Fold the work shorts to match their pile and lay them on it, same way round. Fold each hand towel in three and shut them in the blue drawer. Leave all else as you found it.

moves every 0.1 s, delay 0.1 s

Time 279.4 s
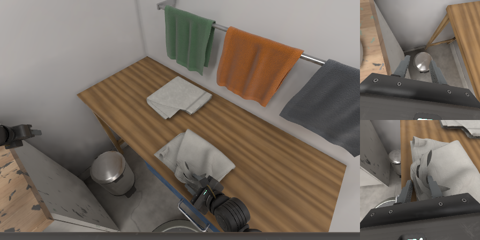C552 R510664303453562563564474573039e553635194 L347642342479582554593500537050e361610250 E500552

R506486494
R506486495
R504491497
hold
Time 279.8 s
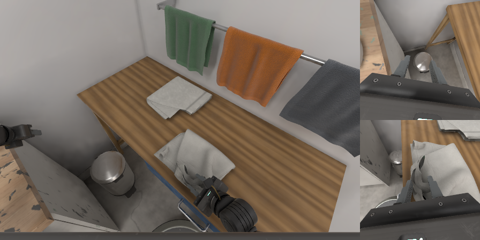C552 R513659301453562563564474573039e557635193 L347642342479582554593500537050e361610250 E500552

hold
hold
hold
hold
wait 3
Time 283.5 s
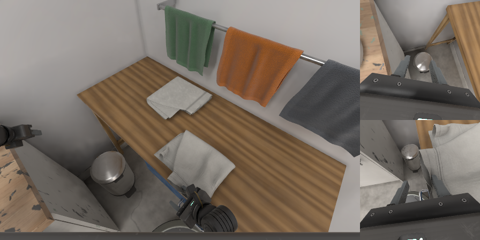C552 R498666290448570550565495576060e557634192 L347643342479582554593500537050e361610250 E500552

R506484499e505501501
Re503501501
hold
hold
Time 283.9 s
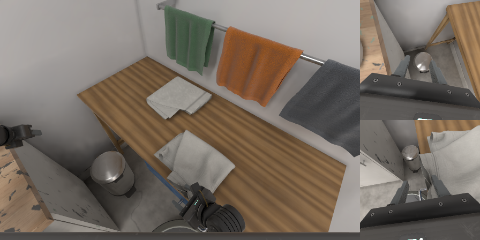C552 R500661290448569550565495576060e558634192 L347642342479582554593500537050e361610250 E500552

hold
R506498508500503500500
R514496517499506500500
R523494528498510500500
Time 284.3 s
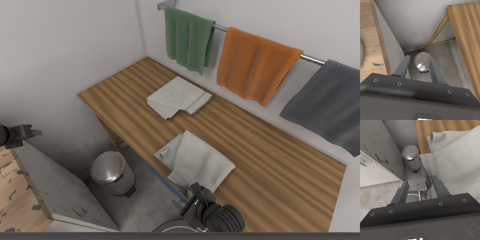C552 R501661292449569551567495574060e558635194 L347642342479582554593500537050e361610250 E500552

R529494535497512500500
R533493538497514500500
R534492537497514500500
R533492534497514500500e561512561
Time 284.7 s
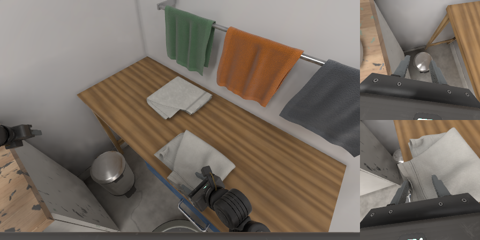C552 R512658305458572556579498562060e568642209 L347643342479582554593500537050e361610249 E500552

R530493532497512500500e587503581
R524495526498510500500e587490585
R518498518498507500500e570480573
R509499509499504501500e555475564
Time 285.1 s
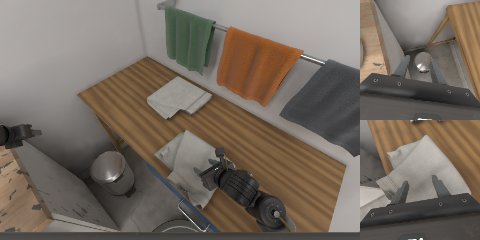C552 R523655317467573560587500548060e598639240 L347642342479582554593500537050e361610249 E500552

R507499506499503500500e548469565
R505499505499502501500e544460575
R508500507499503500500e538448583
R508501506498503501500e526441587
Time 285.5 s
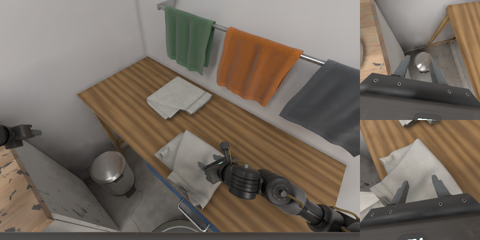C552 R527654321470573561590500544060e616624269 L347643342479582554593500537050e361610250 E500552

R510503506498503500500e512436585
R513502507498504500500e498433582
R518501511498505499500e489436571
R520500513498506499500e487448551
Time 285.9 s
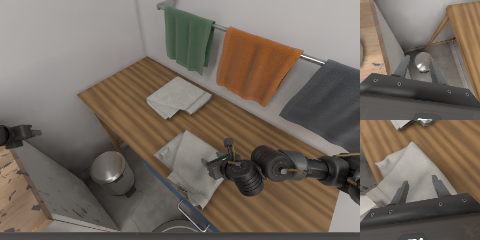C552 R531653324474574562592500539060e617599300 L347642342479582554593500537050e361610250 E500552

R521500514498506499500e492463529
R522500514497507499500e498474518
R530498518497509499500e507476507
R539495524497512499500e516475500
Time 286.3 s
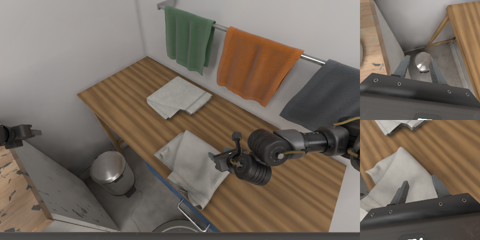C552 R540653330480576562595500530060e617587308 L347642342479582554593500537050e361610250 E500552

R545495526497514499500e522477494
R544495524497514499500e521480493
R536496519498511499500e517484492
R525497513499508499500e512490494
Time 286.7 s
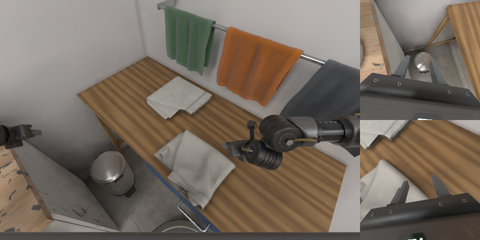C552 R557650339493578562599500512060e625579305 L347642342479582554593500537050e361610250 E500552

R513498506e506496497
Re502499500
R500500500500500500500
hold
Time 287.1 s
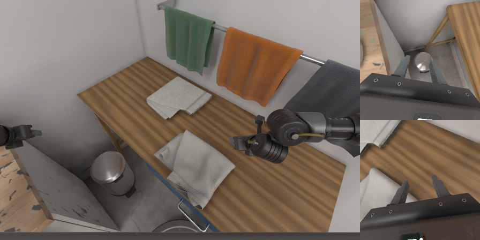C552 R562650342496579562600500507060e627578304 L347643342479582554593500537050e361610250 E500552

hold
B500500496
B500500487
B500500473
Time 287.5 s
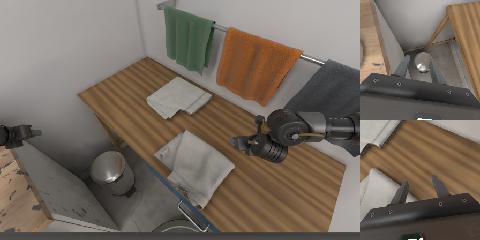C552 R562650342496579562600500507060e627578303 L347643342479582554593500537050e361610250 E500552

R502500500 L501500501 B500500459
L502499501 B500500448
L503499501 B500500439
R501500499 L502499501 B500500431
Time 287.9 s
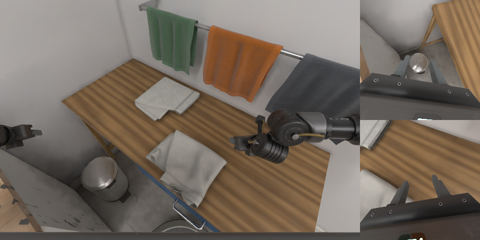C552 R562650342496579562600499507060e629578300 L347643342479582554593500537050e362610253 E500552

B500500425
B500500421
B500500418
B500500417
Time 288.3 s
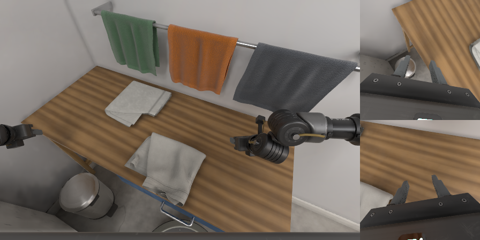C552 R562650342496579562600500507060e630578299 L348643343479582554593500537050e362610254 E500552

R501500499 B500500420
B500500426
B500500433
B500500439
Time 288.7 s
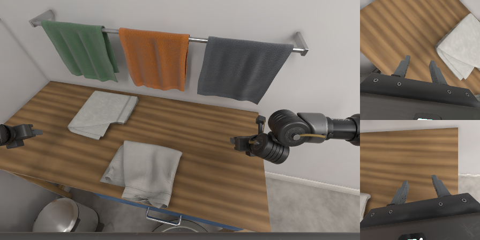C552 R562650342496579562600500507060e629578300 L348643343479582554593500537050e362610253 E500552

R499500500 B500500450
B500500461
R499500501 L499500499 B500500474
B500500487
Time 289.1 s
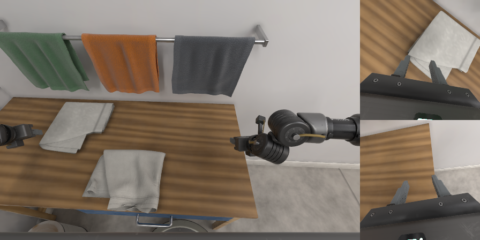C552 R562650342496579562600500507060e628578302 L348643343479582554593500537050e361610251 E500552

R498499500 L498500498
R498500500
R499500500 L499500499
hold
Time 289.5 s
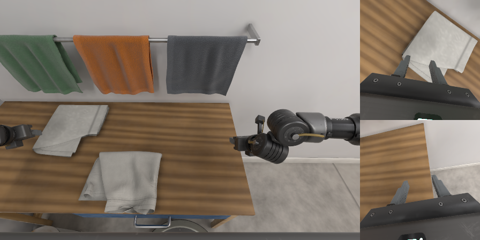C552 R562650342496579562600500507060e627578304 L347643342479582554593500537050e361610250 E500552

hold
L506500499500503500500
L512500497500507500503e495495493
L520501495499512500500e491490489
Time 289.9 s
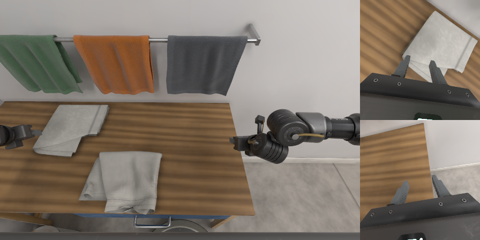C552 R562650342496579562600500507060e627578304 L349643342481582554594500534050e360610248 E500552

L524501494499515500500e488487487
L528502494499516500500e489486487
L529502494499517500500e488485488
L529502495499517500500e489485491
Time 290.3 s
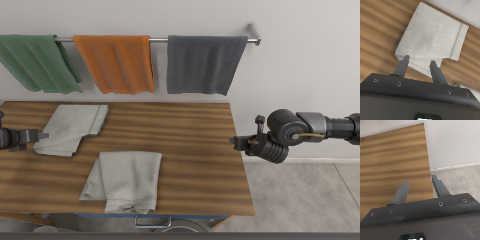C552 R562650342496579562600500507060e627578304 L358644340491582556599501515053e356604244 E500552

L530503495499517500504e489485493
L529502495499516500500e490485494
L529502494499517500500e491485496
L529503494499517500500e495491499
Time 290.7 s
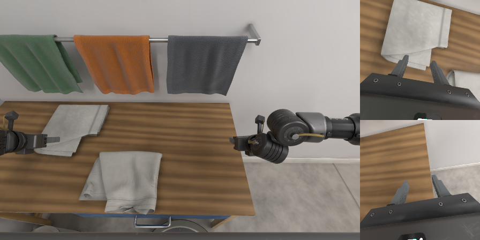C552 R562650342496579562600500507060e627578304 L370644338504583555600501492057e352598242 E500552

L529504495499517500503e498497502
L529503496499517499500
L530503495499517499500e499498506
L529504495499516500500e499498507
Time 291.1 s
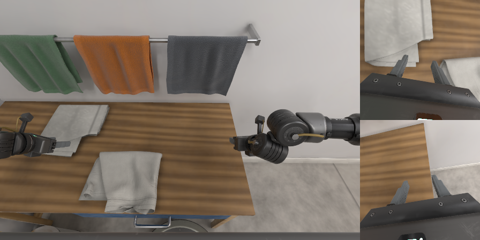C552 R562650342496579562600500507060e627578304 L382646336517584552595501469060e352597243 E500552

L529504496500516500503e501500509
L530504496499517500500e500498511
L530504497499517500500e499495513
L529504497499517500500e500497515
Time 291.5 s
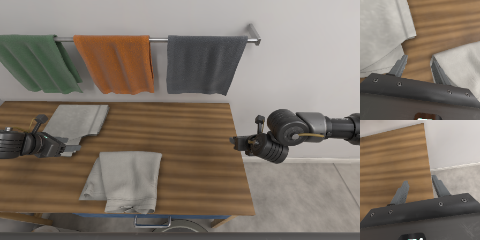C552 R562650342496579562600500507060e627578304 L394648334527585546585501448063e351596248 E500552

L529504497499517500500e502499517
L529504497498517500500e502497521
L529504497497516501500e503496524
L529505496496516501500e505499525
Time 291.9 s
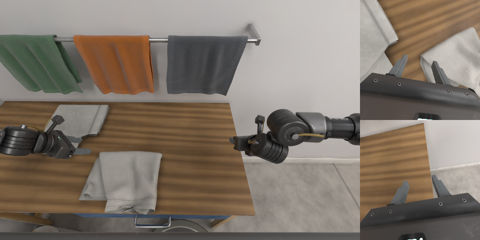C552 R562650342496579562600500507060e627578304 L405649333537586537571500429063e352595256 E500552

L529506496497516501500e507500526
L529507497497517501500e508500527
L528506497497516501500e510500528
L528506497497516501500e511500529
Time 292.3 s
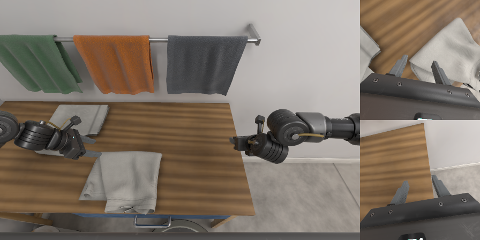C552 R562650342496579562600500507060e627578304 L417652332542588524553498415063e355595266 E500552

L529507496496516501500e513501530
L529508497496517501500e515500531
L528507498497516501500e516500530
L528508497497516501500e517499530
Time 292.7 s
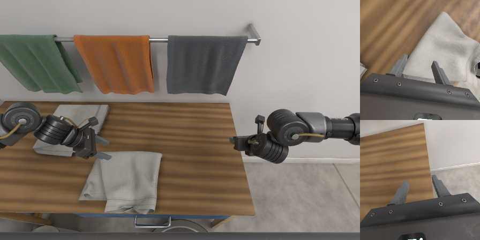C552 R562650342496579562600500507060e627578304 L428655330545589510533494406063e361595278 E500552

L529508497497516501500e519499531
L528507498497516501500e521497532
L527508498497516501500e522497531
L523506498497513501500e519497526
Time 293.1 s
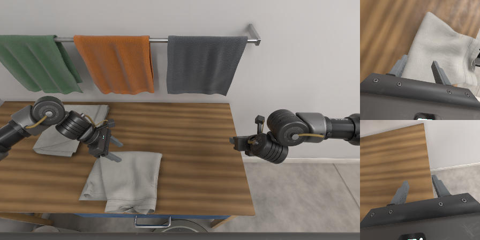C552 R562650342496579562600500507060e627578304 L440658329544590496512490401063e369594291 E500552

L517505499498510501500e515497520
hold
L503501500500502500500
hold
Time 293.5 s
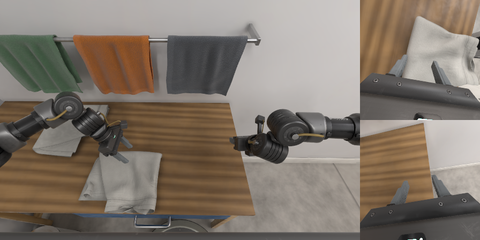C552 R562650342496579562600500507060e627578304 L445660329542590489500488401063e373593296 E500552

hold
hold
L501505501
L501510502e502500502
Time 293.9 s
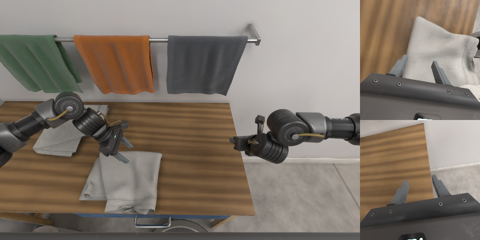C552 R562650342496579562600500507060e627578304 L446660329542590489500488401063e373594296 E500552

L502514503e503499504
L501513504e503498504
L502513504e504500504
L502512504e504500504
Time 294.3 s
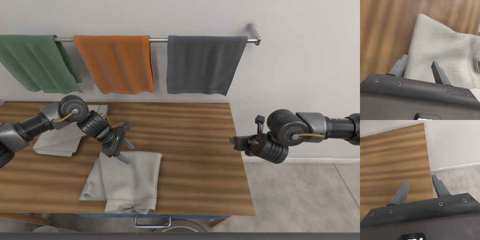C552 R562650342496579562600500507060e627578304 L446666331542590489500488401063e375594297 E500552

L502508502
L500503501
hold
hold
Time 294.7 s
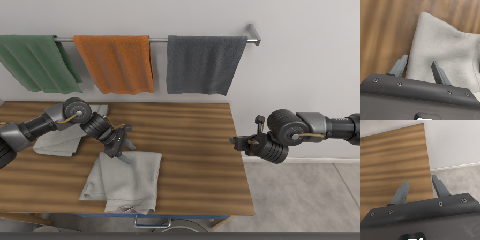C552 R562650342496579562600500507060e627578304 L447668331542590489500488401063e375594298 E500552

L500501500
L500503500
L500505500
L500506499
L500507499
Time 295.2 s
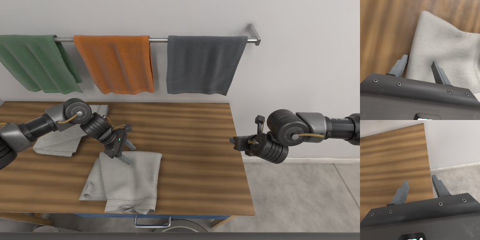C552 R562650342496579562600500507060e627578304 L447669331542590489500488401063e375595298 E500552

L500506500
L500506501
L500506500
L500506500
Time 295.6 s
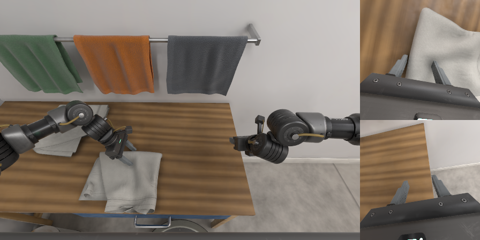C552 R562650342496579562600500507060e627578304 L447672331542590489500488401063e376596297 E500552

L500506500
L500500500
L500500500500500500503
hold
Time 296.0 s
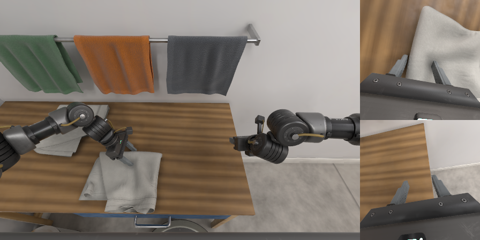C552 R562650342496579562600500507060e627578304 L447673332542590489500488401063e376596298 E500552

hold
hold
hold
hold
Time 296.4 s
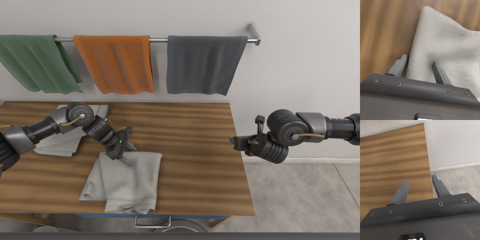C552 R562650342496579562600500507060e627578304 L447673331542590489500488401066e376596297 E500552

hold
L500501500
L500502500
hold
L500503499
hold
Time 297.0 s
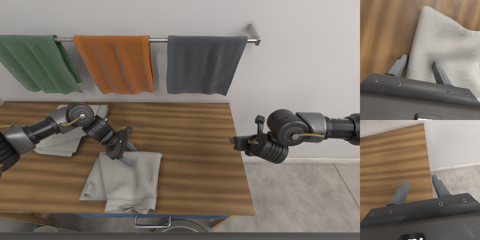C552 R562650342496579562600500507060e627578304 L447673332542590489500488401066e376596297 E500552

L500503499500500501494
L500503498499500501500
L500503497498500500488
L500503495
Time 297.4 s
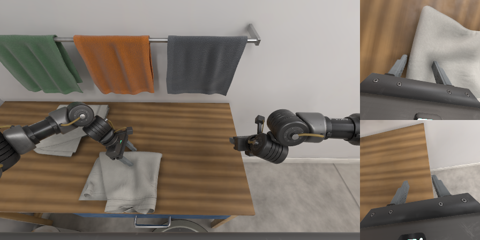C552 R562650342496579562600500507060e627578304 L446673331542590489500487401054e376596298 E500552

L500503496498500500490
L500503495
L500502496498500500497
L500503496498500500500
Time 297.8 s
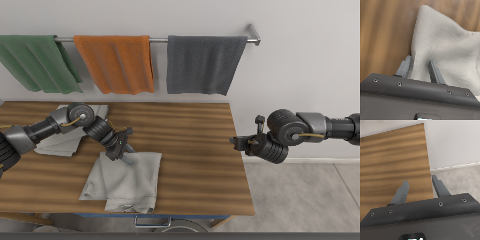C552 R562650342496579562600500507060e627578304 L447673330542590487500485401043e376596298 E500552

L500503496497500500492
L500503495
L500503495497500501495
L500503495497500501500
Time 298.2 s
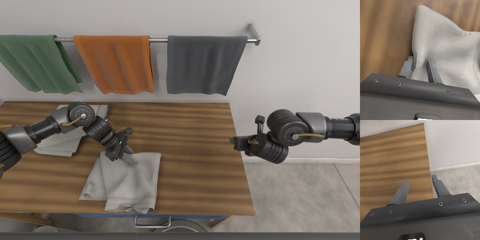C552 R562650342496579562600500507060e627578304 L447673329542589484500482402031e377596298 E500552

L500503496496501500494
L500503495496501500500
L500503495496500500493
L500503495495500500500
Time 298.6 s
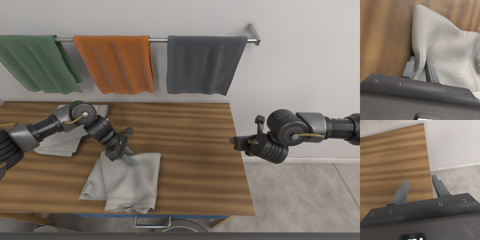C552 R562650342496579562600500507060e627578304 L447673327542588479500477403021e378596299 E500552

L500503495495500500490
L500503493497500501490
L499504492499500501493
L499504493499501500493
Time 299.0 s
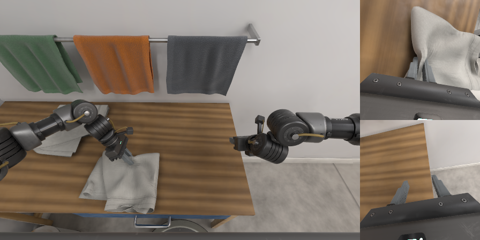C552 R562650342496579562600500507060e626578304 L447672326542587475500473404010e379596300 E500552

L499504496499500500495
L499504497500500501495
L499504497500500501495
hold
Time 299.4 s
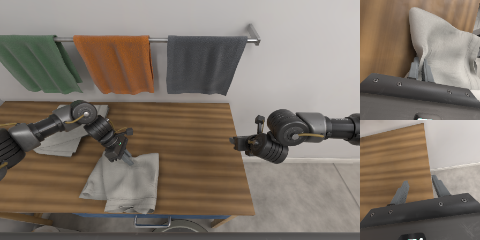C552 R562650342496579562600500507060e627578304 L447672325542587475500473404009e378596299 E500552

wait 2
L499499499
L499493500e497492503
L500486503500499499500e494485505
L501480506500498498500e493480507
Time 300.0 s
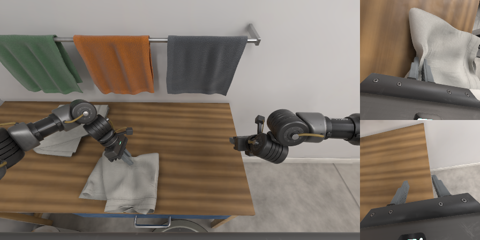C552 R562650342496579562600500507060e627578304 L447670325542587475500473404008e377593300 E500552

L501477508499498498500e494478508
L501477509499498499500e495478508
L500477510500497499500e495479507
L500478511500496498500e495483504
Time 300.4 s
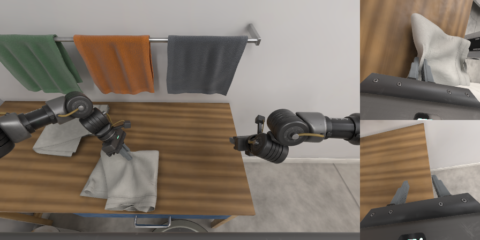C552 R562650342496579562600500507060e627578304 L447662328544586476502472404008e375585303 E500552

L501478513500495498500
L501478515500493498500
L501477517500492498500
L500477518500491498500
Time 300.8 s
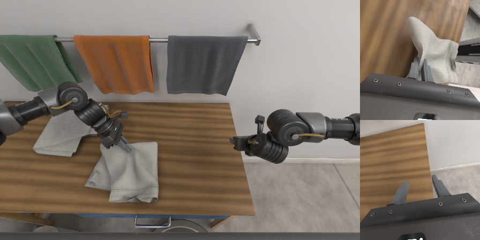C552 R562650342496579562600500507060e627578304 L447653334548585480509472404008e374580304 E500552

L500480518500491498500
L500482518501491498500
L500485518501491498500
L500488517501490499500
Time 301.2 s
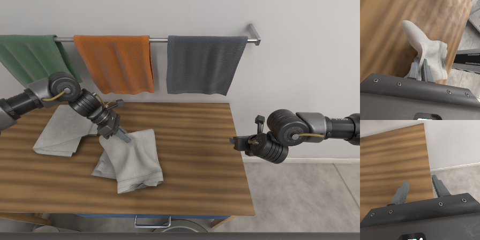C552 R562650342496579562600500507060e627578304 L447645341553584486520472406008e372578304 E500552

L500492515500489499500
L499494514501488499500
L498496514501488499500
L497496514501488500500
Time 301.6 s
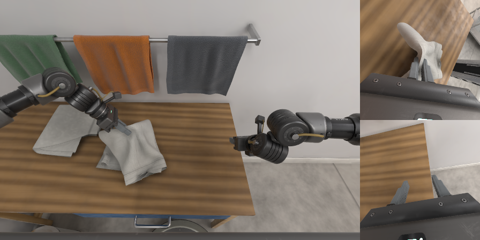C552 R562650342496579562600500507060e627578304 L447642347555583495533473410008e371578302 E500552

L496496514501487500500
L495496513502487500500
L495496512502487500500
L494496512501488500500
